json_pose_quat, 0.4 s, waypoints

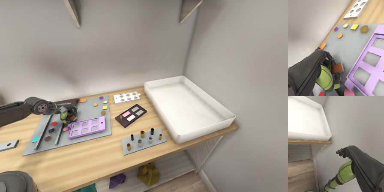R 378 -302 243, 0 0 -100, 100 0 0, 96, tips 15 -12 123, 21 106 124, 4 106 125, -13 107 122, -28 104 102. L 364 607 18, -1 0 -100, -97 -23 1, 14, tips 18 -27 106, 18 -66 108, 6 -44 65, -10 -41 57, -21 -41 52. Base. Camera 100 35 546, 73 31 -61, 39 -92 0
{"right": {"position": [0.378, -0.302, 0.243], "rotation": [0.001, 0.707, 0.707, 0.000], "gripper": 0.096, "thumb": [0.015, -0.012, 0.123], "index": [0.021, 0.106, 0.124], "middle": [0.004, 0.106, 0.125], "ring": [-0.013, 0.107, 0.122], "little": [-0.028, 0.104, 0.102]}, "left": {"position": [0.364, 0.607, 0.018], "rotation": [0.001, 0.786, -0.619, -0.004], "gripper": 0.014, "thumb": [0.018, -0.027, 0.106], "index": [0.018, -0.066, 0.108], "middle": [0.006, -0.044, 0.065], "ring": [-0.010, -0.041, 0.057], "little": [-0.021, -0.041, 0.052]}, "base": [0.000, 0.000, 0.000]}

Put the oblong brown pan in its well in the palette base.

{"right": {"position": [0.377, -0.303, 0.243]}, "left": {"position": [0.405, 0.542, 0.052], "rotation": [0.001, 0.825, -0.565, -0.003], "gripper": 0.000, "thumb": [0.018, -0.029, 0.105], "index": [0.018, -0.062, 0.106], "middle": [0.006, -0.045, 0.063], "ring": [-0.011, -0.042, 0.056], "little": [-0.021, -0.041, 0.051]}}
